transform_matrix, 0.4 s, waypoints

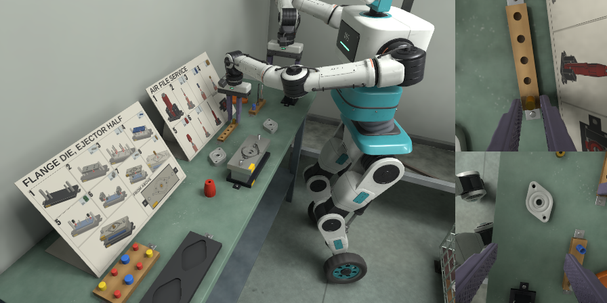R 341 -99 178, 0 -1 -100, 90 -43 0, 95. L 537 -54 36, 0 0 -100, 91 -42 0, 26. Base. Camera 552 1095 706, 1 -80 -59, -100 -1 -1
right matrix: 0.426 0.905 0.000 0.341 0.905 -0.426 -0.006 -0.099 -0.005 0.003 -1.000 0.178; gripper: 0.095
left matrix: 0.421 0.907 -0.003 0.537 0.907 -0.421 -0.001 -0.054 -0.002 -0.002 -1.000 0.036; gripper: 0.026
base: 0.000 0.000 0.000

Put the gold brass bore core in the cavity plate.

right matrix: 0.426 0.905 0.000 0.341 0.905 -0.426 -0.006 -0.099 -0.005 0.002 -1.000 0.178
left matrix: 0.421 0.907 -0.001 0.537 0.907 -0.421 -0.001 -0.054 -0.001 -0.001 -1.000 0.034; gripper: 0.000
base: 0.000 0.000 -0.001
